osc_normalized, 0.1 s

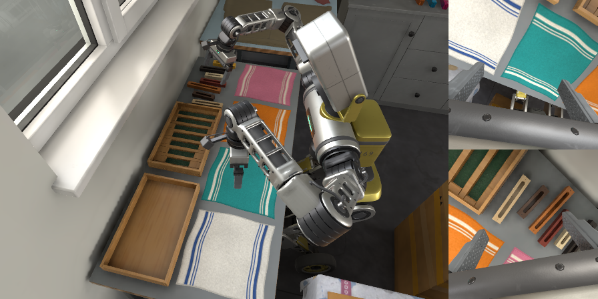R 437 -334 165, 31 -2 -95, 59 -77 21, 110. L 358 187 225, 0 0 -100, 0 -100 0, 110. Base. Camera 393 681 931, 0 -62 -78, -100 0 0

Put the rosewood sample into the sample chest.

[0.006, -0.061, -0.014, 0.033, -0.016, -0.107, -1.00, 0.000, 0.000, 0.000, 0.000, 0.000, 0.000, -1.00, 0.000, 0.000, 0.000]
